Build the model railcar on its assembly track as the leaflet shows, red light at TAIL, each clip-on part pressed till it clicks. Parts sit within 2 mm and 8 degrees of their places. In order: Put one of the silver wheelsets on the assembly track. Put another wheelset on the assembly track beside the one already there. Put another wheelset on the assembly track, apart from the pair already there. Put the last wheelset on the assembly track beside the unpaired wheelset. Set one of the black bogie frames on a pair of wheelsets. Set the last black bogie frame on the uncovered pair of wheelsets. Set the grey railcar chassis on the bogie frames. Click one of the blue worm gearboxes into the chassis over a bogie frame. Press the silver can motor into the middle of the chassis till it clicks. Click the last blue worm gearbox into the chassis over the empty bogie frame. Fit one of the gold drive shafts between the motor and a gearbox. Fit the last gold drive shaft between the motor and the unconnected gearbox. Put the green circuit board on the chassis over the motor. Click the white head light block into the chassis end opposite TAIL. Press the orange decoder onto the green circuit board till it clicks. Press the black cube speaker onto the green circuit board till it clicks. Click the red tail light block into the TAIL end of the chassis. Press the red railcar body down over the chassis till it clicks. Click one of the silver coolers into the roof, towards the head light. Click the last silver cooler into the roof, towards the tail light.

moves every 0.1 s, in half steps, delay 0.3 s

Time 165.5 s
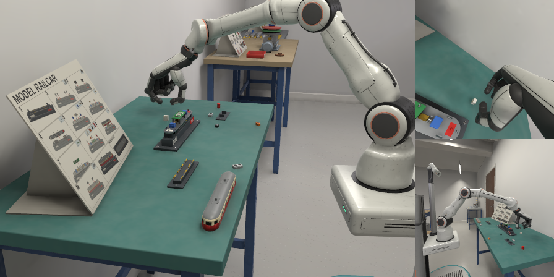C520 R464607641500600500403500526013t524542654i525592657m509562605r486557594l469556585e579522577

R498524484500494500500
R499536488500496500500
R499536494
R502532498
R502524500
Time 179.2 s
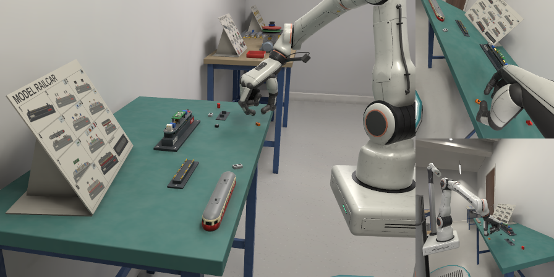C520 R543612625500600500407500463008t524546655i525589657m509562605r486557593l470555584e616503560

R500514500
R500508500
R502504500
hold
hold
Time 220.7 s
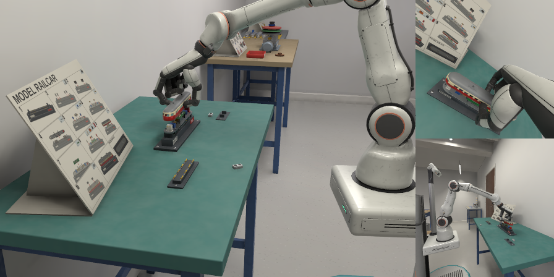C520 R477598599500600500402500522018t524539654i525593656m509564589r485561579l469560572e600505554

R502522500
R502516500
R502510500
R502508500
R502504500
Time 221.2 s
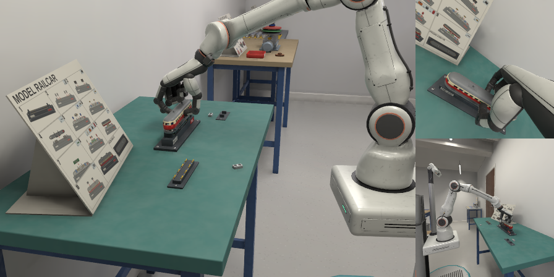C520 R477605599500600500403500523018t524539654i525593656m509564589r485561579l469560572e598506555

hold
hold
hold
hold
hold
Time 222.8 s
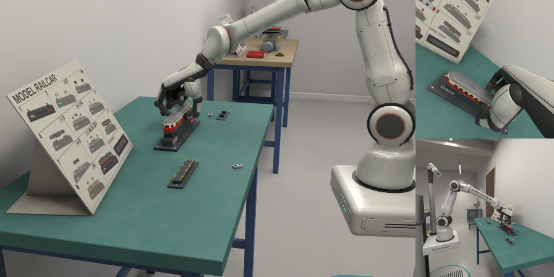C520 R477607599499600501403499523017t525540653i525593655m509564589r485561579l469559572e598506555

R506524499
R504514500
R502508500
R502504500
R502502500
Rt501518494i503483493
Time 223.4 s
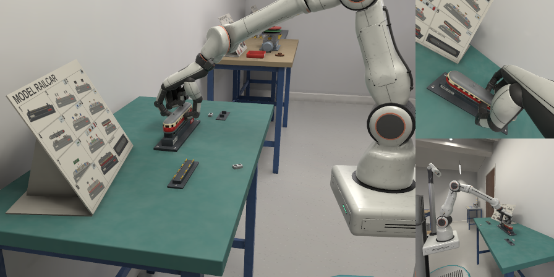C520 R477607599499600500403499523017t525540654i525593655m509564589r485561579l469559572e598506556

Rt500506498i501494498l500501500
Rt500499500i500501500l500500501
Rt500498500l500499500
Rt500498500i500502500l501499500
Rt500498500i500502500l501500500
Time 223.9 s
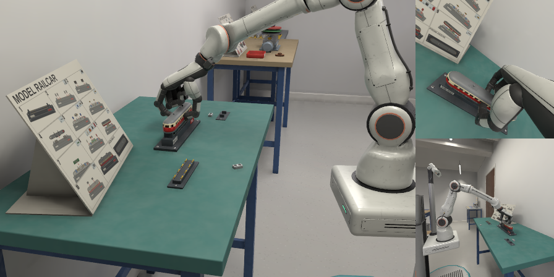C520 R477607599500600500403500523017t525539654i525593656m509564589r485561579l469559572e598506556

Rt499495500i499506500m500499503r500499502l501500502
Ri499506500m500499508r500500505l501498505
Rt499497500i499504500m500499508r500499506l501498504
Rm500500509r501495507l501498507
R502496500m500499508r501496506l500500505
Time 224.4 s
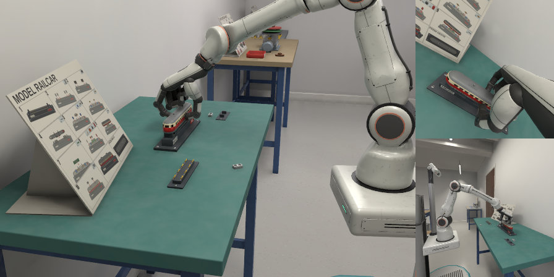C520 R477608599500600500403500523023t524536654i524597656m509564589r485561580l468559573e598506556

R502488500m500499507r500498506
R502478500r500501505l501500502
R502466500m500500502r500500503l501500502
R504456498500502500500r500500502
R512452483500508500500l500499502
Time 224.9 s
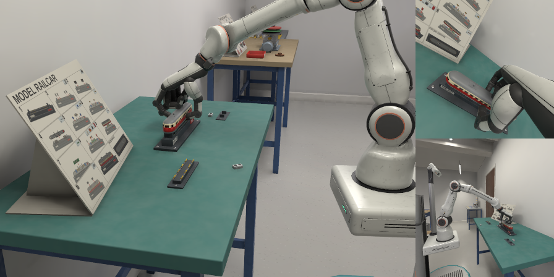C520 R477606599500600500403500523027t523533654i523601656m509562604r486557591l469557582e598506555

R526454463500514500500t500505500i500498500
R542464441500522500500t501507500i501492500l501499501
R554472423500530500500i501489500
R559482415500532500500i501494500
R559488413500532498500t500502500i500496500
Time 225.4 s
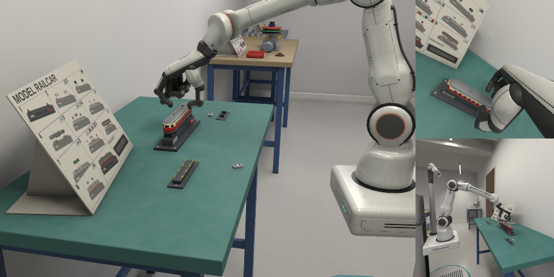C520 R480596596500600500404500529026t523533654i523600656m509562605r486557594l469556584e604504552

R561494413500532496500i500498500
R561500413500532496500t500502500
R561504413500532496500t500503500
R559508415500532498500t500501500i500498500
R559512417500532496500t501506498i501493498m500500497r500501497l500500498
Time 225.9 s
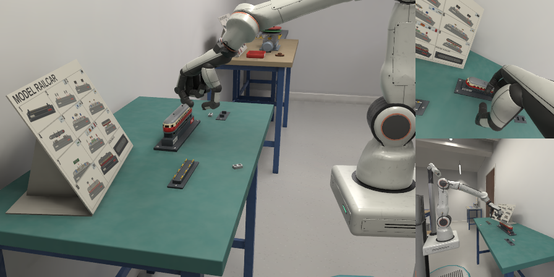C520 R497592571499600500419499559014t524541655i525590656m509562605r486557594l470556584e628501542

R561518415498532496500t500500499i500499500m499500501r499500500l500500501
R559524415498532496500t501506498i501495498m500500498r500500498l500500498
R555532419498532496500t500499501i500503501m500500502r500500502l500500501
R550542428497532494500
R542550441497526494500
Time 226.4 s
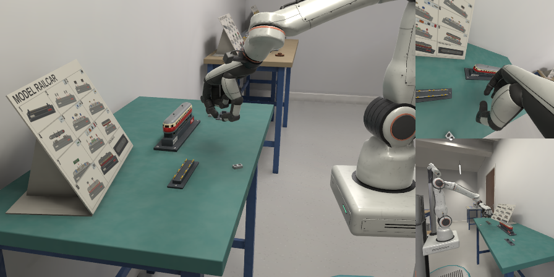C520 R513594549498600501441498581008t525544653i525586656m509562604r486557593l470556584e635501545

R528550463497516494500i499502501
R514540482
R505522493498502496500
R502508498
hold
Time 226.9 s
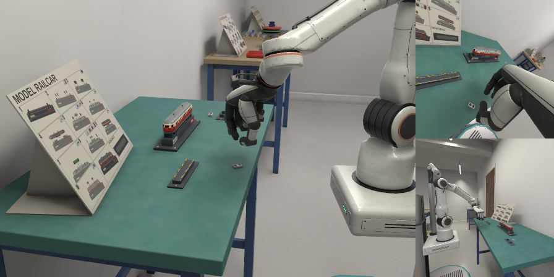C520 R523605534498600501460498592009t525544654i525589656m509562605r486557594l469556584e628501544

R502500502
R500502502
R492512499498500500500
R485524496
R492534497
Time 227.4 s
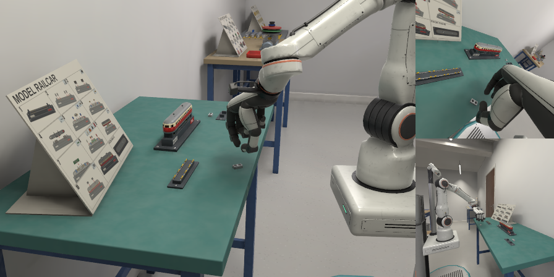C520 R524608533500600501461500592010t525544654i525589657m509562605r486557594l469556584e627501543

R498536498
R502532500
R502526502
R502518502
R500512502
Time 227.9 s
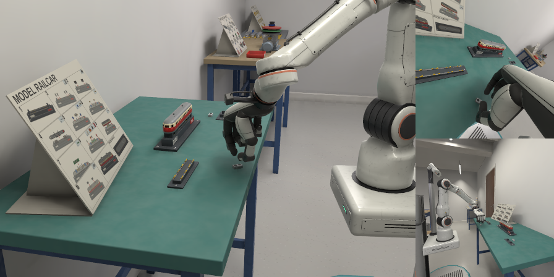C520 R521614532500600500461500592010t525544654i525589657m509562605r486557594l469556584e621501541

R500508500
R500506500
hold
R502500502
Rt500504500i501497500
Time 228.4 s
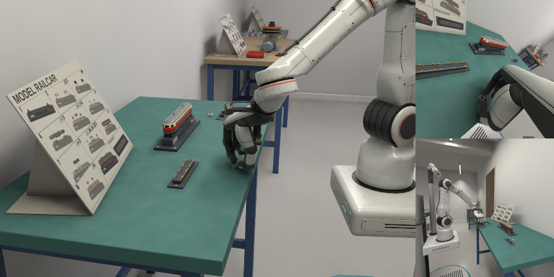C520 R521620532500600500461500592010t525544654i525589657m509562605r486557594l469556584e619501540

Rt500506500i501495500
Ri501495500
Ri500495500
Ri500495500
Rt499502500i500495500
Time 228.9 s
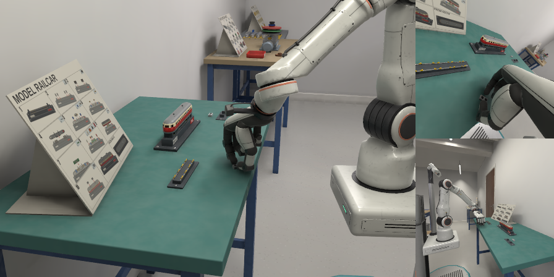C520 R521620532500600500461500592004t525548654i526586657m509562605r486557594l469556584e619501540

Rt500503500i501494499
Rt500503500i501494499
Rt500500499i500498499
Rt500502498i500497498m500500498r500500498l501500498
R500498502t501503498m500500496r500500496l501500496
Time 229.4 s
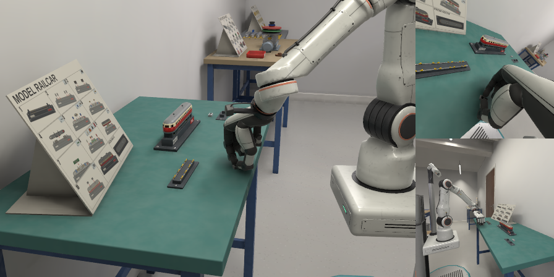C520 R521620532500600500461500592000t524551655i526580657m509562605r486557594l469556584e619501540

R500492502t501505498i501496498m500500495r500500496
R500484502m500500495r500500496l501501496
R496466504500494500500t501506498i501495498m500500495r500500496l501501496
R489448513500486500500m500500496r500500496
R476434533500476500500t501507497i501494497m500500496r500501496l500501497
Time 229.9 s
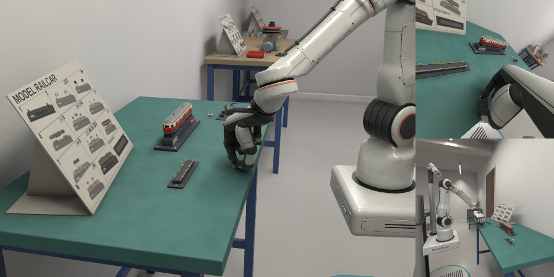C520 R521619532500600500461500592000t524550654i526579657m509562601r486557590l470556581e619501540

R459432551500468500500m500500496r500501496l500501497
R447440566500464500500
R438450575500464502500m500500496r499501496l500501497
R435462580500464502500
R431470580502464502500m500501497r499502498l500501498
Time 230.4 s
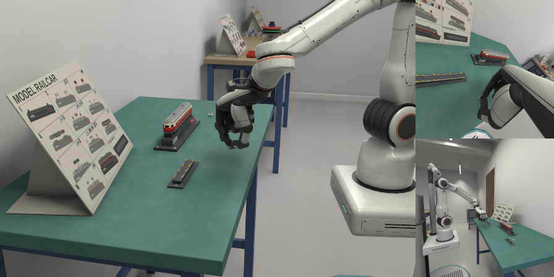C520 R514604540501600499443501582000t524551655i526579657m509562594r486558584l470558575e629501544

R429478585502464504500
R431482584500464504500m500502498r500502499l500501499
R433486584500464504500
R435492582501466506500
R437498580501468506500
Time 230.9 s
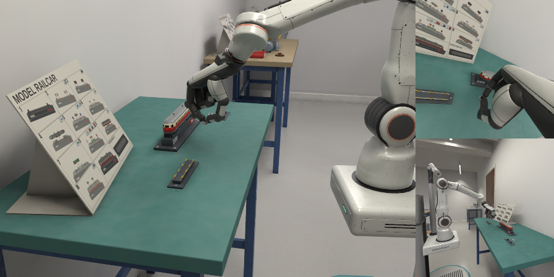C520 R498596559502600499420502560000t524551655i526579657m509563590r486559581l469559573e625501542

R437500580502470504500
R449506564500478504500
R465510544500488504500
R482508522
hold
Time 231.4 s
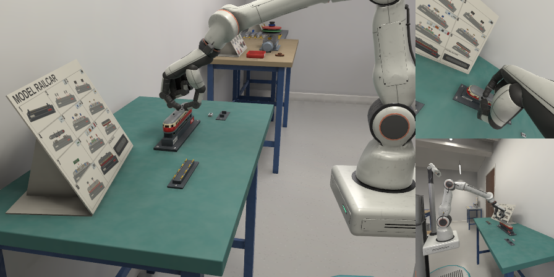C520 R479594581502600500405502531000t524551655i526579657m509564589r486560580l469560572e608503548

hold
hold
hold
hold
R502500498
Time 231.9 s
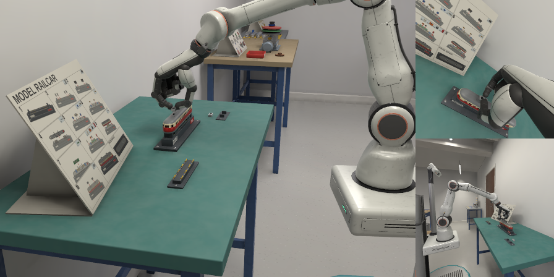C520 R474595587500600500403500525000t524551655i526579657m509564589r486560580l469560572e602504551

R504500496
hold
R502498500
hold
hold
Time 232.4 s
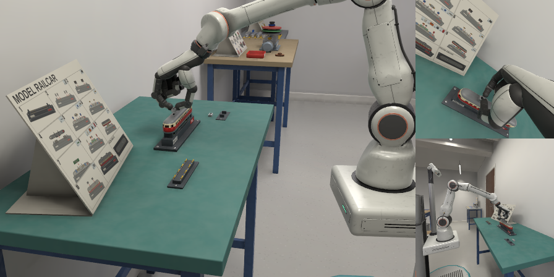C520 R474596586500600500403500526000t524551655i526579657m509564589r486560580l469560572e602504550

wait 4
R500502500500502500500
R500506500500504500500
R500510500500504500500
R502510502
R502508500
R502506500
hold
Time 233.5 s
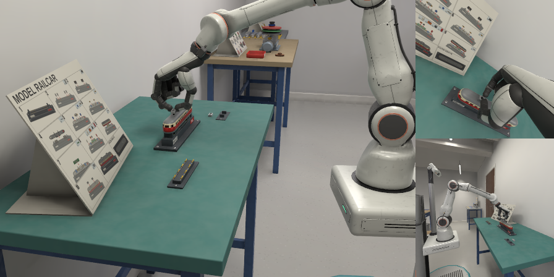C520 R474597586500600500404500528000t524551655i526579657m509564589r486560580l469560572e601504551

hold
R502506500t503513495i502489495m500499502r500500501l501499501
R502508500t503520490i503483490m500499503l501499502
R504512500t504524488i504479488m500500502l501499501
R504516500i502479487m500500499r499501499
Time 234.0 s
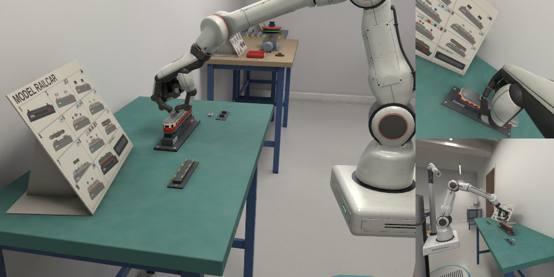C520 R474598586500600500404500528000t524551654i526579657m509564589r486560580l469560572e601504551

R504520500i500479487l500501499
R506524501
R508528501t504523489i503478486m500501499r500501499
R508532503
R508534503
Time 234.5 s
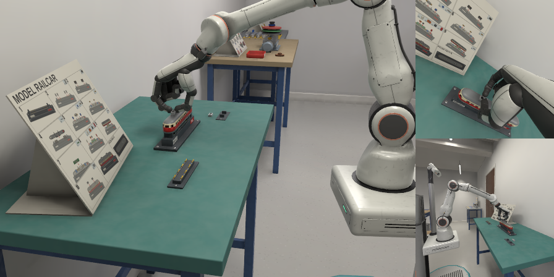C520 R474598586499600500404499528000t523551654i528579657m509563590r485561581l469559573e601504550

R510536503
R508536503
hold
hold
hold
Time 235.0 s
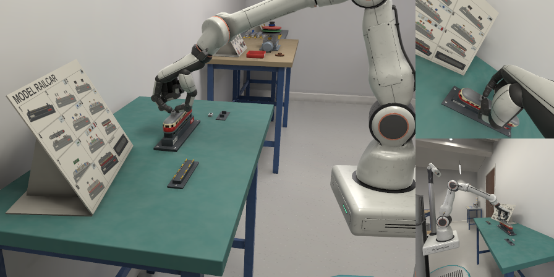C520 R474598586498600501404498528000t523552653i526580657m509564589r486561580l469560573e602504550

hold
hold
hold
R506524503t504520492i504479488r500500499
R504514504t503516494i503483491l501500499
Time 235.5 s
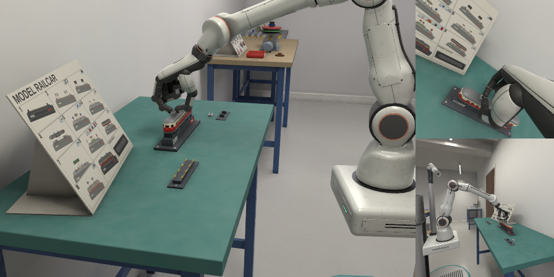C520 R474599586498600501404498528000t523552652i526580656m509564589r486561580l469560573e602504550

R502508502t503513496i503486493
R502506502t502511496i502488494
R502504500t501509497i500489495
R502502500t501508497i499490495
R502500502i500491495
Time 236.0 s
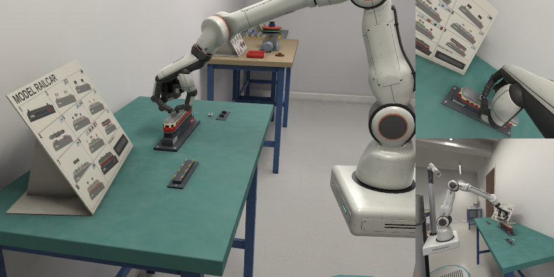C520 R474598587500600500404500528000t524552654i529579657m509564589r486561579l469560572e602504551

R502496502t502507497i501492496
R502490502
R502488500t501507496
R502490500t501507497i501493497
hold
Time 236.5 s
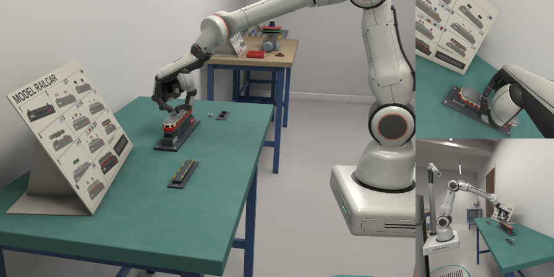C520 R474597587500600500404500528000t524551655i526579657m509564589r486561579l469560572e602504551

hold
R502498500
hold
hold
hold
hold
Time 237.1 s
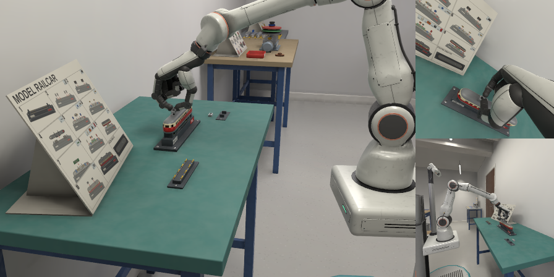C520 R474596587500600500404500528000t524551655i526579657m509564589r486561579l469560572e602504550

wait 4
R502492500
R498486500
R478482502
R457486507
R431500510
R411516512
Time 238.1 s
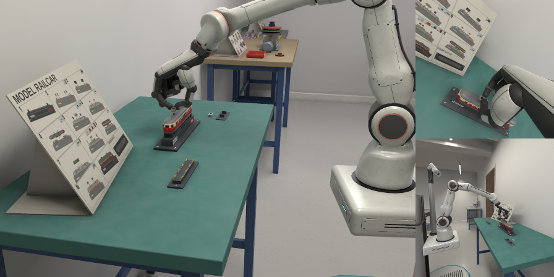C520 R473594587500600500404500528000t524551655i526579658m509564589r486561579l469560572e601505551

R407540513
R419558511
R439572509500502504500
R458578507
R480566502
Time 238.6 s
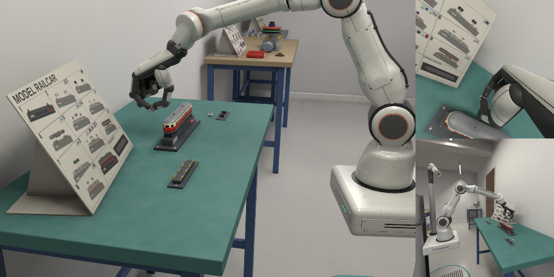C520 R455597589502600500404502528000t524551655i526579658m509564589r486561579l469560572e584512555

R494548501
R502522500t500507496i501494497
R502506500
hold
hold
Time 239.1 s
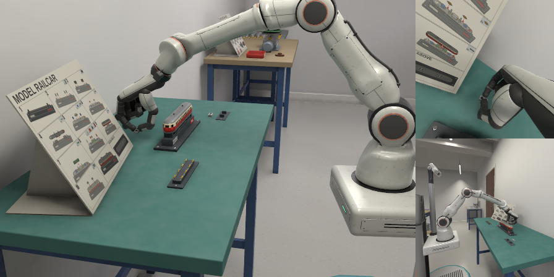C520 R444616591501600500404501528000t524551655i526579658m509564589r486561579l469560572e572520558

R502504500
R502508500
R502512500
R502510500
R502508500
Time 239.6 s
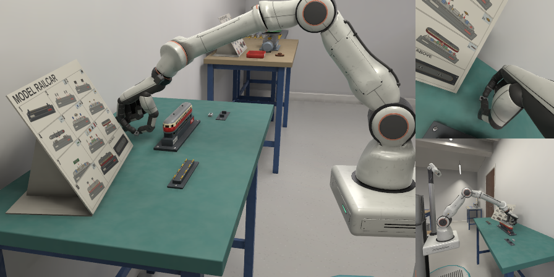C520 R444617591500600500404500529000t523551654i526579658m509564589r486561579l469560572e572520558

R502504500
hold
hold
Rt501503498i501497498
Rt500500501i500499500
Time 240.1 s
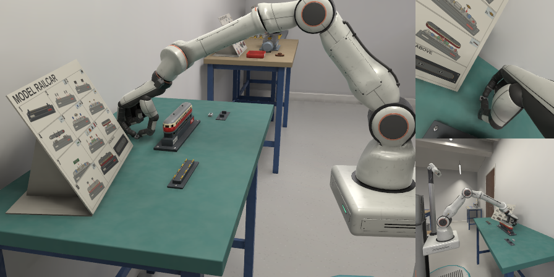C520 R444619591500600500404500529000t523551654i526579658m509564589r486561579l469560572e571521559

Rt500499500i500501500
Rt500498500i500502500
Rt500497500i500503500
Rt500496500i499505500m500499502r500499501l500499501
Rt501497500i499506499m500499508r500498506l501498505
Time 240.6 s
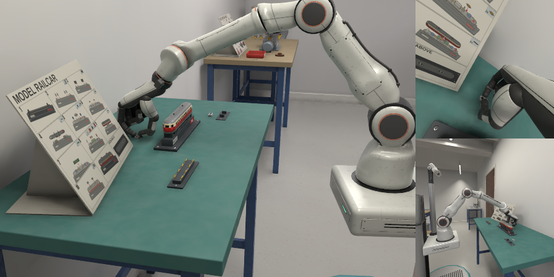C520 R444620591500600500404500529000t523551654i526579658m509564589r486561579l469560572e571521559

Rt501499500i499504499m500497510r500498505l501496506
Rm499498511r500498509l500499506
Rm499500508r500499506l500499503
R502490500m500500503r500500505l501500502
R502474500m500500503r500500503l501500502
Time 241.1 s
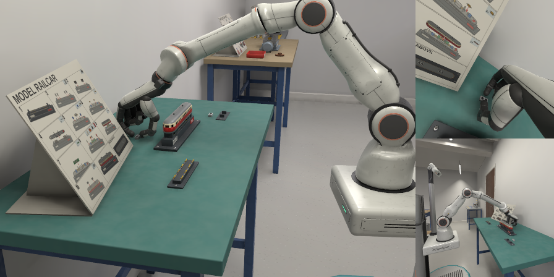C520 R444620591500600500404500529006t524547654i525586657m509562597r486559584l469556577e571521559

R502456502t501497500i500502499m500500503r500500503l501500502
R503446506l500500502
R505452509r500499502l500500502
R507468511r500499502l500500502
R505480511l500500502
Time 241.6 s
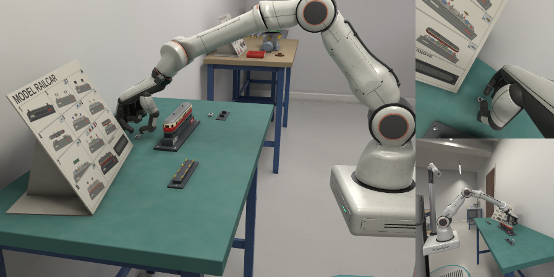C520 R444615591500600500404500529006t524547654i525587657m509561604r486558591l470557581e573520558

hold
Rl501499501
Rl501499501
hold
hold
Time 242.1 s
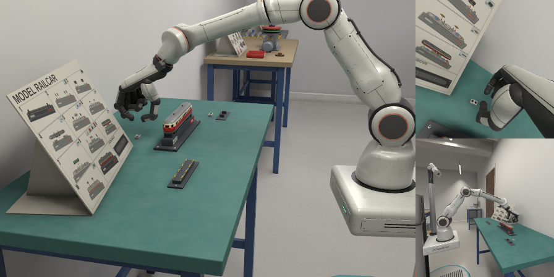C520 R445607593500600500404500529010t525544654i525589656m509562605r486557594l469556583e574518559

hold
hold
R502496500
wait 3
R497512492500486500500
R494526485500476500500
R497534488500482500500
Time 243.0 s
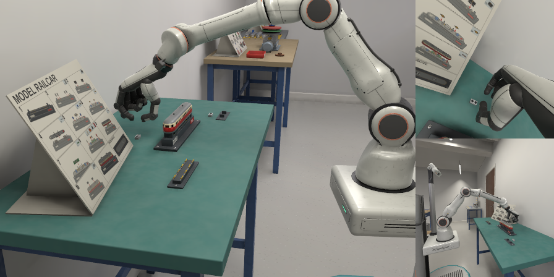C520 R445607593500600500404500529010t525544654i525589656m509562605r486557594l470555584e574518559

R499534494
R502532500
R502526500
R502518500
R502514500
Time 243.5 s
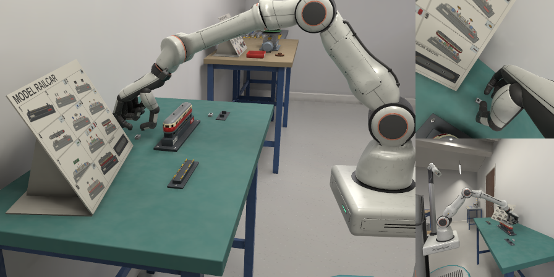C520 R444615591500600500401500517010t525544654i525589656m509562605r486557594l470555584e572521560

R502508500
R502504500
R502500500
hold
Rt500505500i500496500
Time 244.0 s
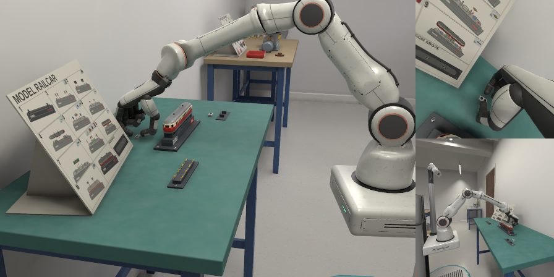C520 R444619591500600500401500517010t525544654i525589656m509562605r486557594l470555584e571522560

hold
Ri500496500
Rt500502500i501495500
Rt500502500
Ri500495500
Rt500503500i500495500
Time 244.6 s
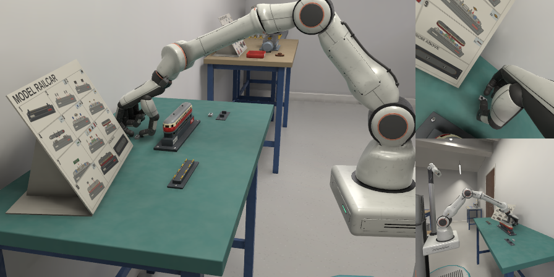C520 R444620591500600500401500517003t525549654i525585656m509562605r486557594l470555584e571522560

Rt499503500i500495500
Rt500504500i501495500
Rt500500499i500499499
Rt501502498i501497497m500500498r500501497l500500498
Rt501505497i501495496m500499495r500500496l501500496
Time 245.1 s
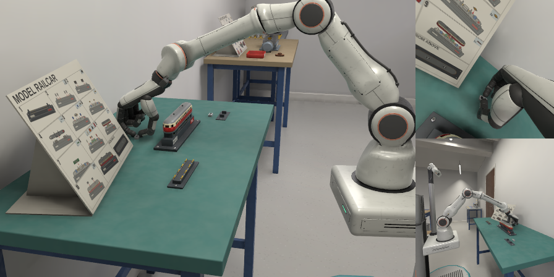C520 R444619591500600500401500517000t524551655i526580657m509562605r486557594l470555584e571522560

R502496498r500500496l501501496
R502488498t501506498i501494498m500500495r500500496l501501496
R504472500m500500495r500500496l501501496
R506454501500502500500r500500496
R516436498500504500500m500500496r500501496l500501497
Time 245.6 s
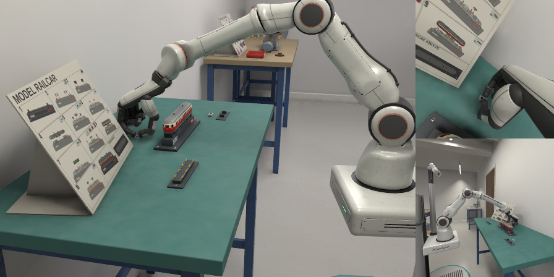C520 R444619591500600500401500517000t525551654i526579656m509561601r486557590l470556581e571522560

R534418494500506500500m500500496r499501496l500501497
R555416492500506500500
R577426489500506500500t501507497m500501496r499501496l500501497
R589448488500506498500
R593470487500506498500
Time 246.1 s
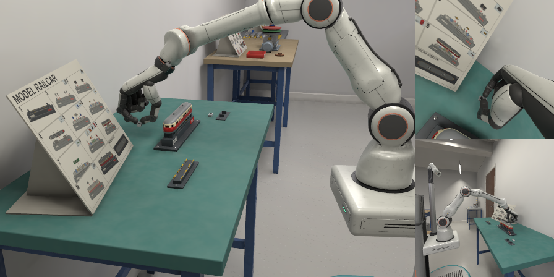C520 R448606590500600500402500520000t525551655i526579657m509561595r486558584l470557576e577516558

R583490489500504496500m500502498r500502498l500501499
R561504491500502496500
R536510496500502496500
R516508498
hold
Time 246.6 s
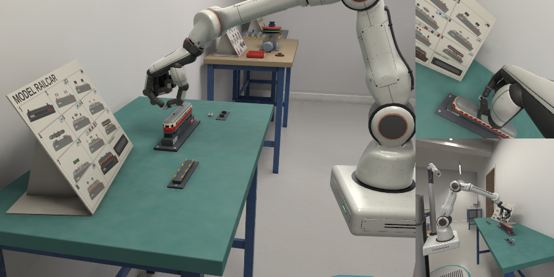C520 R469594587498600500403498525000t525551655i526579657m509563590r486559581l469559573e599505552

hold
hold
hold
hold
hold
